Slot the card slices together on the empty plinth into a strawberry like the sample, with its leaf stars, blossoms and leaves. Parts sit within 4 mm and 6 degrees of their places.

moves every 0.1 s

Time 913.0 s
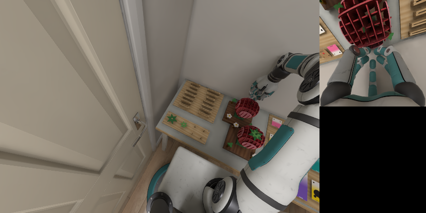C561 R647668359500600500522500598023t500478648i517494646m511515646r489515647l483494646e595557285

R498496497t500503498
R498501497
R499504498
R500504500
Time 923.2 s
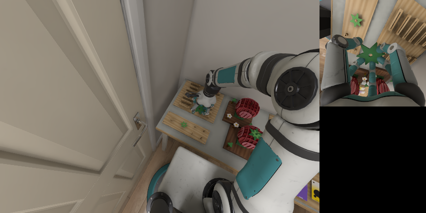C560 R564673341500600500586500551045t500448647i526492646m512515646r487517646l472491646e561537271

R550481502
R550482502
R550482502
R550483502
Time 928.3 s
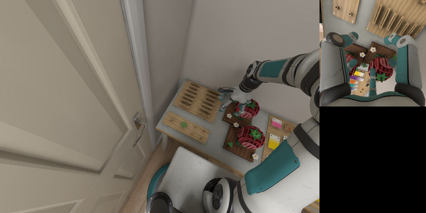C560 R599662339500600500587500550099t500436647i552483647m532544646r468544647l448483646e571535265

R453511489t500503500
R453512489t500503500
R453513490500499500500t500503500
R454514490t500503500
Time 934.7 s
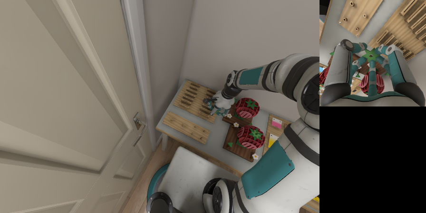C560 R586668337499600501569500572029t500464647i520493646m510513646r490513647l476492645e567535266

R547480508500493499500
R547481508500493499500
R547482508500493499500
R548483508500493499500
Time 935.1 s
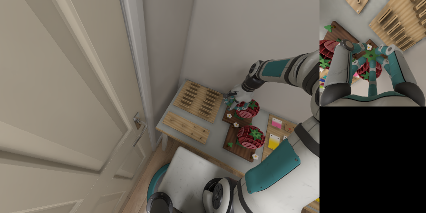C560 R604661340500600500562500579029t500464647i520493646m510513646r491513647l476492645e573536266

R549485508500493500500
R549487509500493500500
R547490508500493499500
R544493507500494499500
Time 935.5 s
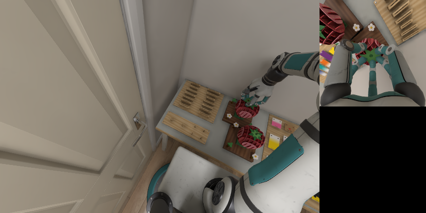C560 R625656344499600500553500585029t500465647i520493646m510513646r491513647l476492645e581540270

R536499506501496499500
R527506504
R515508502i496500498m497499499l501498500
R505508500
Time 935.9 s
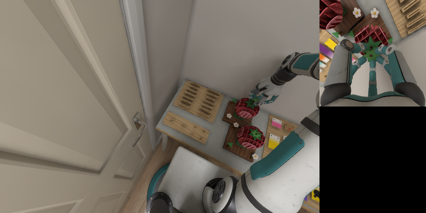C561 R638658347500600501550500587029t500465647i520493646m510513646r491513647l476492645e587544273

R500505499
hold
hold
hold
R499503498499503501500
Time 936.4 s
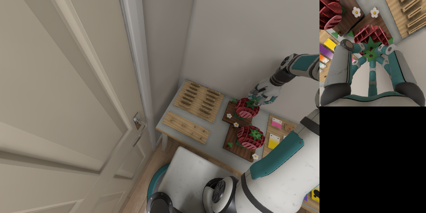C560 R638659347500600501550499587029t500465647i520493645m510513646r490513647l475492646e588545274

R498507498499505501500
R499508498
R500506498500501500500
R500506499
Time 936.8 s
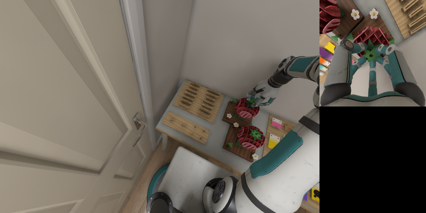C561 R637663346499600500554501584029t500465647i520493645m510513646r490513647l475492646e589546275

R500506499
R501506500
R501505501
R501503500
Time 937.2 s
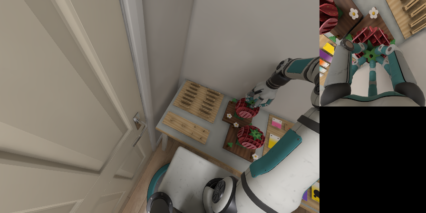C560 R638665347499600500554501584029t500465647i520493645m510513646r490513647l475492646e590547277

R500502499
hold
hold
R500499499t500504499i498501499m498499499r505497498
R500498499t500501500i499500500m499500500r502499500l500499500
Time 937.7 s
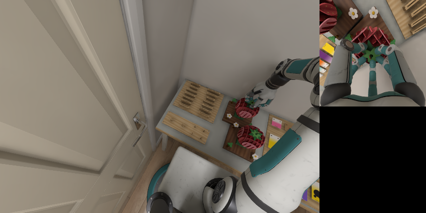C560 R638666347500600500554501584029t500464647i520493645m510513646r490513647l475492646e590547277

R500497499t500499500i501500500m500501500r500501500l499500500
hold
R500497498t500499500i501499500m501501500r500501499l499499500
R500495498t500499500i501499500m501501500r499501500l498499500
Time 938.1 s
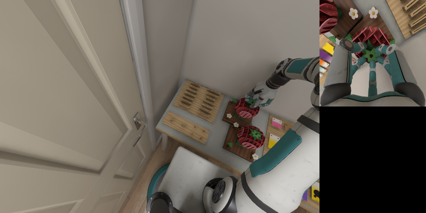C561 R638665347499600500554501584032t500463647i521493646m511514646r490514647l474492646e589547276

R501488499t500497500i503499500m502503500r498503500l497498500
R500479498t500494500i509497501m505507500r495507500l493497501
R498468494t500491499i515496500m509513500r492512499l490496500
R494460488t500494500i514496501m510514501r491513500l491497501
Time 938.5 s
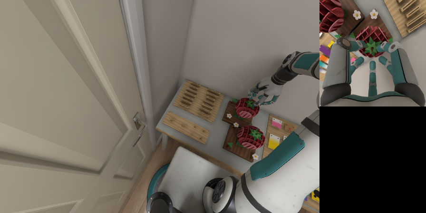C561 R637657346500600500554500584045t500457647i528490646m515520646r486519647l469490646e587544273

R490460481m509512500r491513499
R488466477t500501500r493509500l496499500
R489474479t500502500m503504500r496505500
R492481484t500503500l499500500
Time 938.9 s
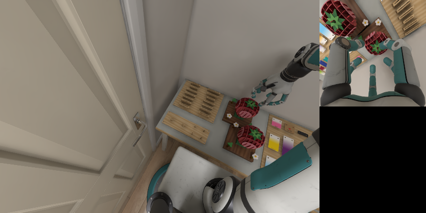C560 R632641337500600500554500584066t500455647i537488647m523532646r477532647l462488646e580536262

R496490491t500503500
Rt500503500
Rt500503500
hold
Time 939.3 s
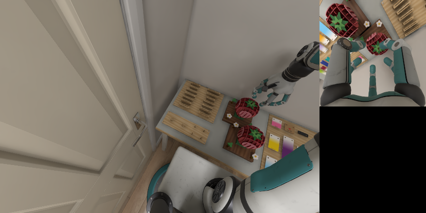C560 R631639336499600500554501584064t500459647i537488647m523532647r477532647l462488647e578535260

hold
hold
hold
hold
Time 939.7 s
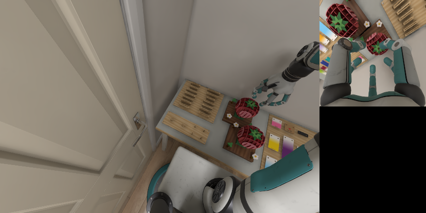C560 R631639336499600500554501584063t500460647i537488647m523532647r477532647l462488647e578535260

hold
hold
hold
hold
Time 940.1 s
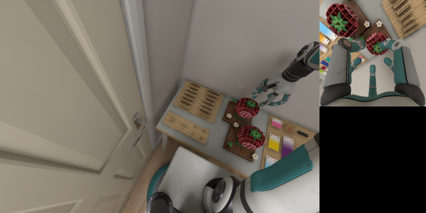C560 R631639336499600500554501584063t500460647i537488647m523532647r477532647l462488647e578535260

done
